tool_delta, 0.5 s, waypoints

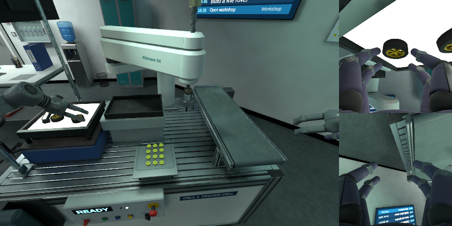R 574 379 424, 12 79 60, -98 0 20, 87, tips 22 -54 176, 22 53 176, -22 53 176, -22 -53 176. L -524 474 661, 24 79 57, -92 0 39, 74, tips 22 47 176, 22 -47 176, -22 -46 176, -22 46 176. Camera 526, 0 57 82, 100 0 0

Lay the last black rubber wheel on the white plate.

R500500500499500499501t500500500i500500500m500500500r500500500 L479500458500500500514t500507500i500493500m500492500r500508500
